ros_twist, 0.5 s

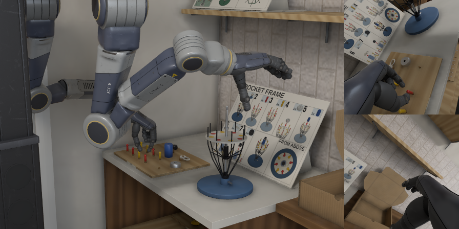R 380 -359 377, 57 -10 -82, 81 -13 58, 96, tips 15 -12 123, 21 106 124, 4 106 125, -13 107 122, -28 104 102. L 459 246 65, 0 0 -100, -71 70 0, 7, tips 15 -31 124, 15 -62 126, 6 -44 74, -10 -40 66, -21 -39 60. Base. Camera -487 -1110 597, 60 76 -24, 78 -62 0

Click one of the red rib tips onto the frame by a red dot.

right_twist: {linear: {x: 0.000, y: 0.000, z: 0.000}, angular: {x: 0.00, y: 0.00, z: 0.00}}
right_gripper: {position: 0.096}
right_thumb: {thumb_x: 0.000, thumb_y: 0.000, thumb_z: 0.000}
right_index: {index_x: 0.000, index_y: 0.000, index_z: 0.000}
right_middle: {middle_x: 0.000, middle_y: 0.000, middle_z: 0.000}
right_ring: {ring_x: 0.000, ring_y: 0.000, ring_z: 0.000}
right_little: {little_x: 0.000, little_y: 0.000, little_z: 0.000}
left_twist: {linear: {x: 0.002, y: 0.001, z: -0.035}, angular: {x: 0.00, y: 0.00, z: 0.00}}
left_gripper: {position: 0.007}
left_thumb: {thumb_x: 0.000, thumb_y: 0.000, thumb_z: 0.000}
left_index: {index_x: 0.000, index_y: 0.000, index_z: 0.000}
left_middle: {middle_x: 0.000, middle_y: 0.000, middle_z: 0.000}
left_ring: {ring_x: 0.000, ring_y: 0.000, ring_z: 0.000}
left_little: {little_x: 0.000, little_y: 0.000, little_z: 0.000}
cmd_vel: {linear: {x: 0.000, y: 0.000}, angular: {z: 0.000}}
